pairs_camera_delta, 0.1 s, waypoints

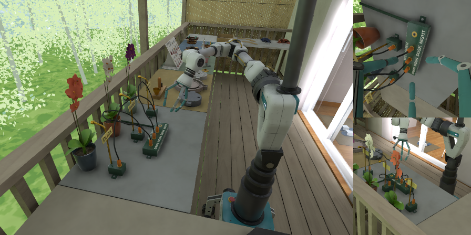R -32 -52 1127, -47 86 20, 82 51 -27, 72, tips 0 -42 199, 37 21 199, -36 21 199. Base. Camera 757, 4 -84 -54

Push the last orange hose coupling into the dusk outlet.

position x=+34 y=-18 z=-21 rotation rx=-6.6 ry=-6.4 rz=+9.6 grip=+1 thumb thumb_x=+0 thumb_y=+0 thumb_z=+0 index index_x=-1 index_y=+0 index_z=+0 middle middle_x=+0 middle_y=+0 middle_z=+0 | base forward=+0 left=+0 turn_left=+0.0
